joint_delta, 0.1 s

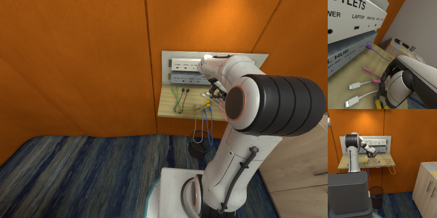R joints 2 11 102 -66 81 83, 598 -164 910, 7 -4 -100, -2 -100 4, 0, tips 25 54 155, 26 78 157, 9 64 89, -14 61 79, -31 60 72. Torso joints 353. Base. Camera 21 161 1418, 67 4 -74, 7 -100 0

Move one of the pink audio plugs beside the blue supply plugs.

R497439574499498509500t501508496i501491495m500500500r500500500l501500500 B500500500
